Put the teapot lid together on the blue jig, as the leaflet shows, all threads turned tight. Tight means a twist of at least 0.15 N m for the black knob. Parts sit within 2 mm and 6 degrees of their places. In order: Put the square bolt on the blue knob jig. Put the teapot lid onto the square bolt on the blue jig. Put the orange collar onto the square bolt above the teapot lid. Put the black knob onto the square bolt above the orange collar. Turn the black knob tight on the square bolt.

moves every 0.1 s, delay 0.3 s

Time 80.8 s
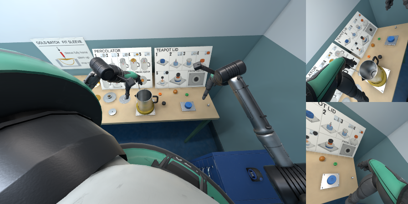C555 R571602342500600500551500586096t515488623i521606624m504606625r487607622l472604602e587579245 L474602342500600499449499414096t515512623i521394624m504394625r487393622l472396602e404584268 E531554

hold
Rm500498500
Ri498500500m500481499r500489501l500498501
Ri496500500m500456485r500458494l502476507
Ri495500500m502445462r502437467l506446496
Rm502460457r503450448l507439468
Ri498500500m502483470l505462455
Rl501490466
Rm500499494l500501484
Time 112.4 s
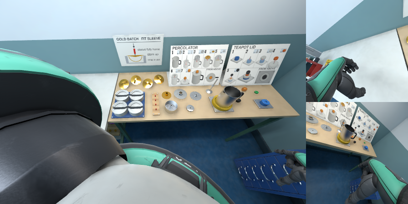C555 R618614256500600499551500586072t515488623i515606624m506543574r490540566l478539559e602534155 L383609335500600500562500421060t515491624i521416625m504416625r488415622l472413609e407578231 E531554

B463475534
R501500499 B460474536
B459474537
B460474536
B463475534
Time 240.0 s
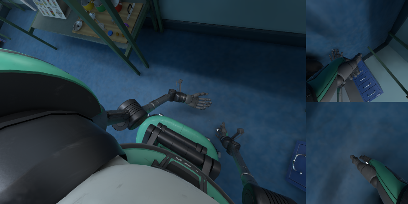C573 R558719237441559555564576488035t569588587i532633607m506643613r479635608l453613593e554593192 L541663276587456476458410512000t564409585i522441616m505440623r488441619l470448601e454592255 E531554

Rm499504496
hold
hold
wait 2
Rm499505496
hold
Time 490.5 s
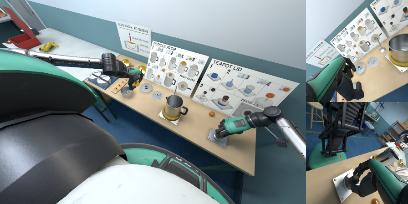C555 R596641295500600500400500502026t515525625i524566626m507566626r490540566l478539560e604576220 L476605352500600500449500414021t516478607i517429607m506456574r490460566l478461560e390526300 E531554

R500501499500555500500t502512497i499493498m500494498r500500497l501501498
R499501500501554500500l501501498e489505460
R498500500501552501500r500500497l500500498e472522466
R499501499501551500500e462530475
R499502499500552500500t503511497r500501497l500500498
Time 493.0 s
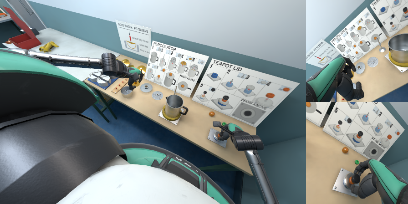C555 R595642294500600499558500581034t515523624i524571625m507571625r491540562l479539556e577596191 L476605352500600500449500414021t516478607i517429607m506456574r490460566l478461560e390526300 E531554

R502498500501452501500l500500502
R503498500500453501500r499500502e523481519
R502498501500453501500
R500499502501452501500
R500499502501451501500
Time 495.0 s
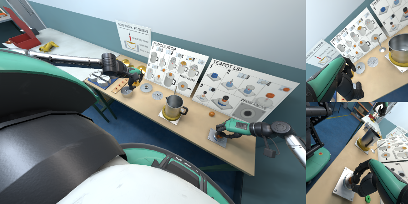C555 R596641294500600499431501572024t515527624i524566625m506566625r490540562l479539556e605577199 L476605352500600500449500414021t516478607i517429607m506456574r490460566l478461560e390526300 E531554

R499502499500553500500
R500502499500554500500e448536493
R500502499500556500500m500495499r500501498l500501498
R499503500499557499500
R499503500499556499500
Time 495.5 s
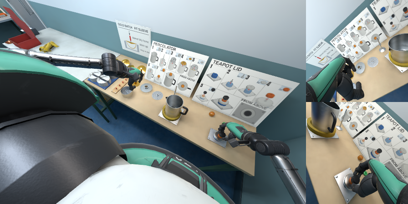C555 R596641295500600500512500599023t514527624i524565625m506565625r490540558l479540553e592586187 L476605352500600500449500414021t516478607i517429607m506456574r490460566l478461560e390526300 E531554

R498503500499556500500r500501499l500501499e459516537
R498502500498549500500t502507499i499496499m500496499l500501500e488506535
R499502500498526499500t500502500i500499500m500499500l500500501
R499503500499505499500t500499500i500501500m500501500r500499501l500499501
R499503499499497500500t500499500i500502500m500502500
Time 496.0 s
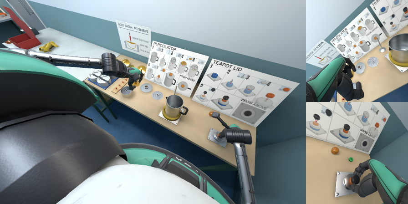C555 R596641295499600501592500540023t514527624i524565625m506565625r490542556l478541551e563602198 L476605352500600500449500414021t516478607i517429607m506456574r490460566l478461560e391526300 E531554

R499502499499489500500t500498500i500502500m500502500
R500500500499470500500t500498500i500502500m500503500e527491475
R501499500500453500500t500498500i500502500
R501498499501445500500
R501498499501444501500i500502500m500502500r500500502l501500502
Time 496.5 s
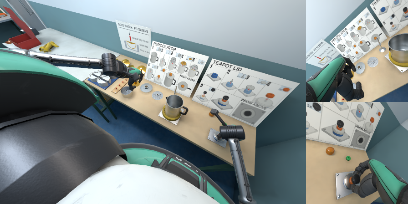C555 R595642295500600500592500540028t514525624i524568625m506568625r490541557l478540552e564601201 L476605352500600500449500414021t516478607i517429607m506456574r490460566l478461560e390526299 E531554

R500497500501444501500t501499500r500500504l501499504
R501497501501445501500l500499503
R502497501500448500500r500499505l500499505
R503497501501451500500r500500504
R503498500501452501500r500500504l501500503
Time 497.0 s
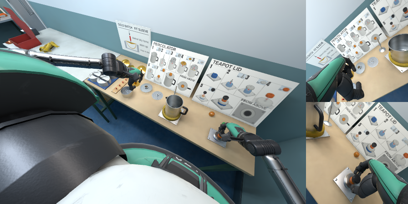C555 R595642294501600499514501599033t514523624i524571625m506571625r490541560l479540555e591587187 L476605353500600500449500414021t516478607i517429607m506456574r490460566l478461560e390526300 E531554

R502498501501451501500
R499499502500448501500
R499499502500445501500
R499498502500444501500
R499498502500444500500t500501500i500499500m500499500
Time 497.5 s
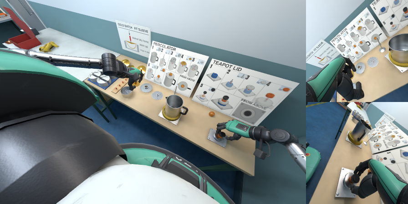C555 R596642294501600500429501570033t515523624i524571625m506571625r490540566l479539559e606575197 L476605353500600500449500414021t516478607i517429607m506456574r490460566l478461560e390526300 E531554

R499499501499461500500t500504500i500495500m500495500
R499498500499486500500
R499499500499500500500t500504500i500495500m500495500
R500499500500505500500t500499500i500499500m500499500
R500500500500520500500t501504499i499498499m500499499
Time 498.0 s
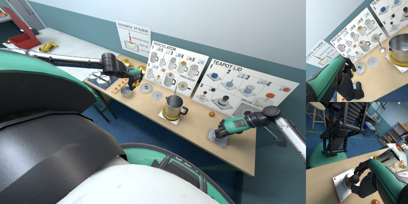C555 R596641295500600500400500493028t515525624i524568625m506568625r490540566l479539559e604575221 L476605352500600500449500414021t516478607i517429607m506456574r490460566l478461560e390526299 E531554

R501501499500540500500t501509498i499496499m500497499r500500497l500500498
R501501499500552501500t501512497i499495498m500496498e505500450
R500500498500555501500t501510498i499495499r500500497l501500497
R500500498500554500500t502510498i499494499m500495499r500500497
R500501499501551500500l501501498e496499461
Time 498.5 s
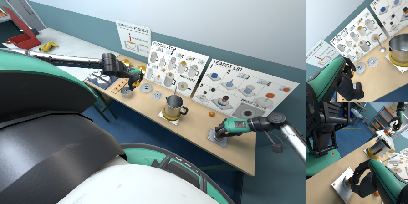C555 R596642295501600500406501534024t515527624i524567625m506566625r490540564l479539558e605576213 L476605352500600500449500414021t516478607i517429607m506456574r490460566l478461560e390526299 E531554

R499501500501548500500r500500497l500500498
R498501499500547500500l500500498e485510476
R498502499500547500500r499500497l500500498
R498502500501550500500
R499502500500554500500r500501498l500501498
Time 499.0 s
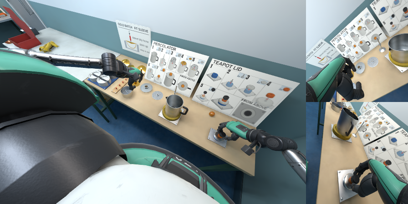C555 R596641294500600499474501597024t515527624i524566626m506565625r491540560l479540554e605575192 L476605352500600500449500414021t516478607i517429607m506456574r490460566l478461560e390526299 E531554

R499503500500556500500
R499503500499556499500
R499503500499556499500r499501499l500501499
R498503501499552499500t502507499i500496499m500496499
R498502501499531499500t501502500i500499500m500499500r500501500
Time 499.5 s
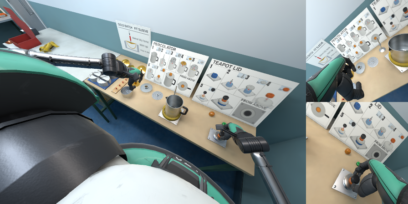C555 R596642295499600501565500576024t514527624i524566625m506565625r490541557l479541552e584592189 L476605353500600500449500414021t516478607i517429607m506456574r490460566l478461560e390526300 E531554

R499503501498509500500t500499500i500501500m500501500r501499501l500499501
R500503500t500499500i500502500m500502500
R500502499499499500500t500499500i500502500m500502500
R499500500t500498500i500503500m500502500
Rt500497500i500503500m500503500
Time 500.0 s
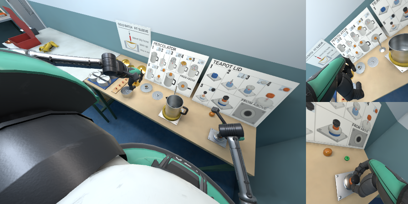C555 R596642295500600500596500527026t514526624i524567626m507566625r491541557l478541552e565601202 L476605352500600500449500414021t516478607i517429607m506456574r490460566l478461560e390526299 E531554

Rt500498500
Ri500502500m500502500r500500501
R501500499500489500500t501499500r500499502l500500503
R501499499501470500500r499501504l501499503e527489473
R501499499501456500500r499500504
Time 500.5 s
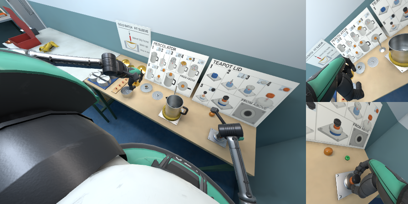C555 R595642295500600500596500528033t514523624i524571626m507571625r491541558l478540552e565601202 L476605352500600500449500414021t516478607i517429607m506456574r490460566l478461560e390526299 E531554

R501498499500451500500r500499503l501498503
R501498499501451500500r500499503
R501498500501451501500l500500502
R501498500501451501500r500500502
R501497500501452501500r500500502l500500501
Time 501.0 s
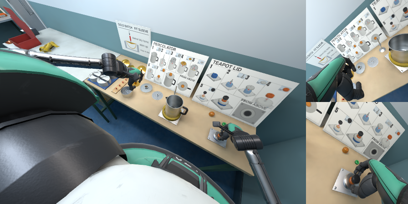C555 R595642295501600499558500581034t515523624i524572626m507571625r490540562l479538556e580594191 L476605353500600500449500414021t516478607i517429607m506456574r490460566l478461560e390526300 E531554

R502497500501454501500l500500502
R503498501501455500500r500501501
R502499501501455500500
R501499501500453501500
R500499501500451501500
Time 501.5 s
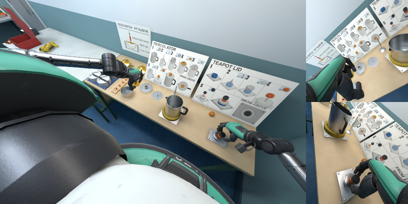C555 R596642294501600499473501596034t515523624i524572626m507571625r490540565l479538559e603576189 L476605352500600500449500414021t516478607i517429607m506456574r490460566l478461560e390526300 E531554

R499499502500450501500
R499499501500450501500
R499498501500450500500
R499498501499457500500t500503500i500495500m500496500
R499499501499478500500t500505500i500494500m500495500
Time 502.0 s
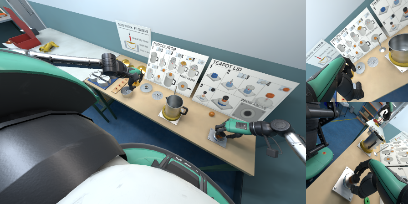C555 R596642295501600500408500539034t515523624i524572626m507571625r490540566l479539559e606575206 L476605352500600500449500414021t516478607i517429607m506456574r490460566l478461560e390526300 E531554

R499500500499496500500i500494500m500495500
R500500499499503500500t500504500i500498500m500496500
R500500500500511500500t501502499i499498499m500499499
R501500500500530500500t501506499i499496499m500498499r500500498l500501499
R501501499500547500500t502510497i499494498m499496498r500500497l501500497
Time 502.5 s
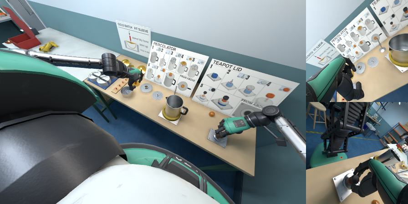C555 R596641295500600500400500494026t515526624i524567626m507566625r490540566l479539559e605575222 L476605352500600500449500414021t516478607i517429607m506456574r490460566l478461560e390526299 E531554

R501501498500554500500t502511498l501501497e506498448
R500501498501556500500i499493499m500495499r500500497
R500501498501555501500r500500497l501500498e499495456
R499501499501552501500l500500498e487506463
R499502499500549500500i499492498m500495498r500500497l500500498e480515472
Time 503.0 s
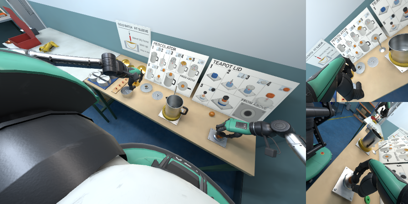C555 R596641295501600499421501561024t515528624i524567625m506566625r490540563l479539557e606575206 L476605352500600500449500414021t516478607i517429607m506456574r490460566l478461560e390526299 E531554

R498502499500548500500
R498502500500549500500i499493498r500501497l500501498
R499503500500553500500
R499503500500556500500
R499503500499556499500r499501499l500501498
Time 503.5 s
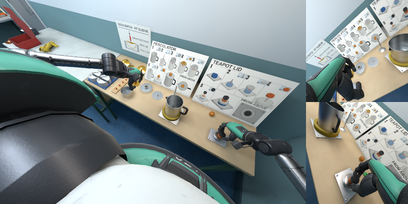C555 R596642294500600499504501600023t514527624i524566626m506565625r491540559l479540554e600579188 L476605352500600500449500414021t516478607i517429607m506456574r490460566l478461560e390526299 E531554

R499503500499556499500
R498503500499556499500i499495498m500497499
R498503501499538499500t501504499i500498499m500499499l500500501
Rt500499500i500500501m500501500r501499500
R500503500499500500500i500501500
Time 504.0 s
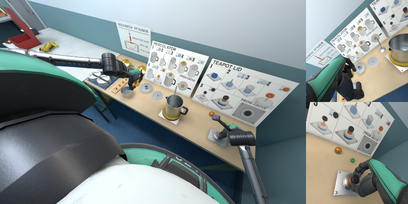C555 R596642295499600501588500548023t514527624i524566625m506565625r490542557l478541551e573598195 L476605353500600500449500414021t516478607i517429607m506456574r490460566l478461560e390526300 E531554

R500502499499495500500t501498500i500502500m500502500
R500501500499480500500t501498500i500502500m500502500
R500500500500460500500t500496500i500504500m500504500
R501498499500448500500t500497500r500500501l500499500e549476463
R501497499501444500500i500503500l500499501
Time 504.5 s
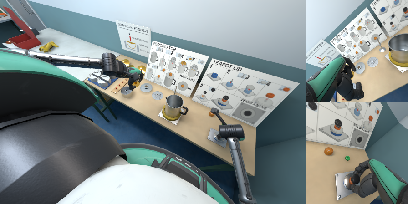C555 R595642295500600500594500534028t514525624i524568625m506567624r491541557l478541552e564601202 L476605352500600500449500414021t516478607i517429607m506456574r490460566l478461560e390526300 E531554

R501498500501444500500t501500500r500499502l500500503
R500498500501444501500r499501504l500500503
R501497500500447501500m500501501r499500504l500499502
R503497500501451501500i499500500l500500502
R503498500501453501500r500500502
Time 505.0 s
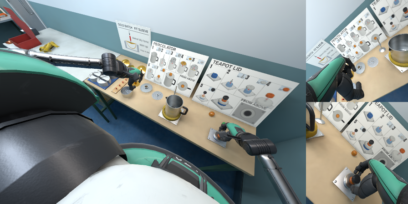C555 R595642295501600499524501597034t514522624i524572626m506570625r491540559l478541554e589588188 L476605353500600500449500414021t516478607i517429607m506456574r490460566l478461560e390526300 E531554

R502498501501453501500r500500502l501500502
R501498501501452501500r500500502
R500499502500449501500r500500502l500500502
R499499502500445500500r500500502l500500501
R498499502500444500500
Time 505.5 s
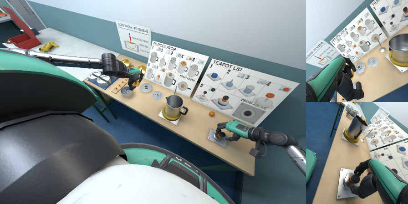C555 R596642294501600499438501578035t515522624i523572626m506571626r490541563l478540557e606575195 L476605352500600500449500414021t516478607i517429607m506456574r490460566l478461560e390526300 E531554

R499498501500448500500t500502500i500496500m500497500l501499501
R500498501499469501500t500505500i500494500m500494500
R500499500499491500500i500494500
R500499499500502500500t500504500i500496500m500496500
R500499499500508500500t500501500
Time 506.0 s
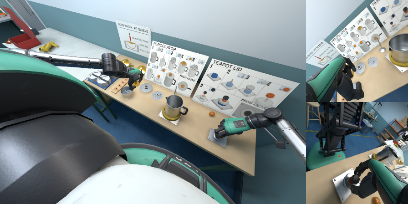C555 R596641295500600501400500496032t515523624i523570626m506570626r490541566l479540559e605575219 L476605352500600500449500414021t516478607i517429607m506456574r490460566l478461560e390526299 E531554

R500500500500526500500t501505499i500496499m500497499r500500499l500500499
R500501500500545500500t502510498i500495498m500496498r500500497l500500497
R501501498500554500500t502511497i499494498m500495498e505499449
R501501498500555501500t502512497i499493498m500494498r500500497l501501497
R500501498500554501500r500500497l501501498
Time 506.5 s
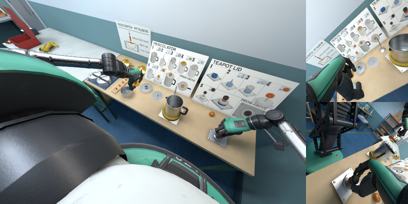C555 R596642295500600500402500521025t514526624i524566626m506565626r490541565l479539559e605576217 L476605352500600500449500414021t516478607i517429607m506456574r490460566l478461560e390526299 E531554

R499501499500553500500l501501498e487507461
R498501499501552500500r500500497l500500498e471524467
R498502499501551500500e462531475
R498502499500552500500t503511497r500501497l500500498
R499502499500555500500
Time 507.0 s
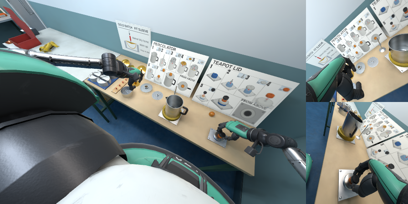C555 R596642295500600499474501597023t514527624i524566625m507564625r490541560l479540554e600579190 L476605352500600500449500414021t516478607i517429607m506456574r490460566l478461560e390526299 E531554

R499503500500556500500
R499503500499556499500t504512498r500501498l500501499
R498503500499556499500
R498503500499556500500t504510498m499495499e456517542
R498502501499539500500t501505499i499497499m500498499r500500501e482507531
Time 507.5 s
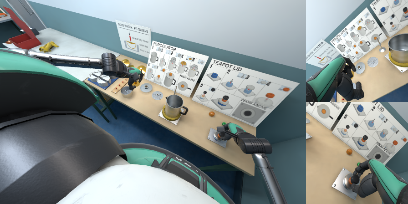C555 R596642295499600501560500580023t514527624i524565625m507564625r490541557l479540552e579594188 L476605353500600500449500414021t516478607i517429607m506456574r490460566l478461560e390526300 E531554

R498503501498514499500t499500500i500501500m501500500l500499501
Rt500499500m501501500
R499502500499499500500t500498500i500502500m500502500
R499501500t500498500i500502500m500502500
Rt500497500i500503500m500503500
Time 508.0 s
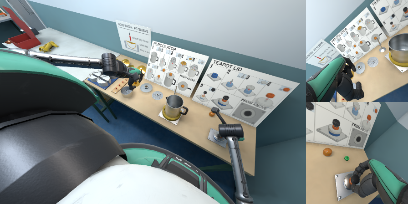C555 R596642294500600500596500527025t513526624i524566625m507565625r490542557l478541552e562602202 L476605352500600500449500414021t516478607i517429607m506456574r490460566l478461560e390526299 E531554

Rt500499500m500503500
R500500500500499500500
R501499500500485500500
R501499499500466500500t501500500i500501500m500502500r500499502l501499502
R501498499500454500500r500500504l501499504e542482465
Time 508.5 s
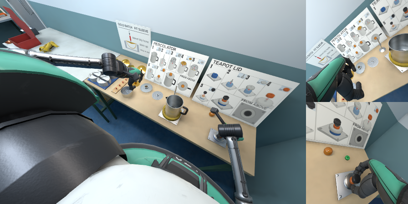C555 R595643295500600500596500528032t513523624i524570625m507569625r490542557l478540552e562602203 L476605352500600500449500414021t516478607i517429607m506456574r490460566l478461560e390526299 E531554

R501498499501451500500t501499500m499501500r500499503l500499503
R501498499501451500500
R501498500501450501500r499500502l500500502
R501497501501450501500r500500502
R502497500501451501500r500500502
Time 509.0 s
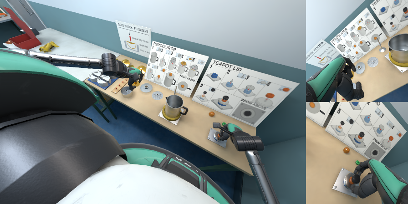C555 R595643294501600499547500588034t515523624i524571625m506571625r491541561l478539556e583592188 L476605353500600500449500414021t516478607i517429607m506456574r490460566l478461560e390526300 E531554

R502497500501452501500r500500502l500500502
R503498500501453501500r500500502e521485520
R502498501501453501500r500500502
R500499501501452501500l501500501
R500498502501451500500r500499501
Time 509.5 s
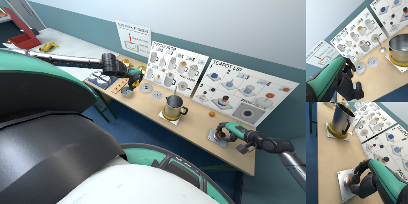C555 R596642294501600499459501591034t515523624i524571625m506571625r490541564l478539559e604576192 L476605352500600500449500414021t516478607i517429607m506456574r490460566l478461560e390526300 E531554

R500499502500450500500
R500499501500450500500
R499499501500450500500i500499500
R499498501499464500500t500504500i500495500m500495500
R500498501499486500500
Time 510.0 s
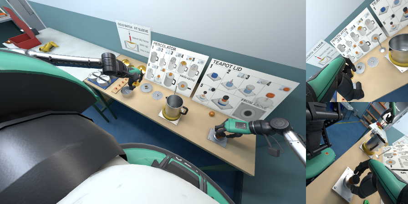C555 R596642294501600501405500532034t515523624i524571625m506571625r490540566l479539560e605577208 L476605352500600500449500414021t516478607i517429607m506456574r490460566l478461560e390526299 E531554

R500499500499500500500t500504500i500495500m500495500
R501500499500505500500t500499500i500499500m500499500
R501500499500518500500t501504499i499498499m500499499
R500500499500538500500t501508498i499496499m500497499r500500498l500500498
R500501499500551500500t501511498i499495499m500496499r500500497
